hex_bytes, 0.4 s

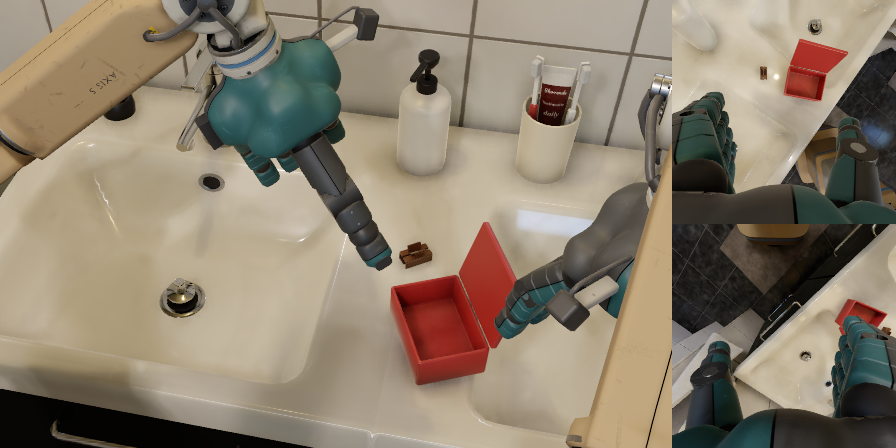R 230 592 413, 0 100 0, -54 0 84, 156, tips 0 -96 181, 43 93 184, 14 93 184, -14 93 184, -43 93 184. L -10 620 648, 37 93 2, 40 -14 -91, 156, tips 0 97 180, 43 -93 183, 14 -93 183, -14 -93 183, -43 -93 183. Camera 1666, 0 72 70, 100 1 0

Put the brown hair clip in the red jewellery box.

8008008008008008000008008008008008008008008008008008008008008008008678868257F1822819000800800800800800800800800800800800800800800800
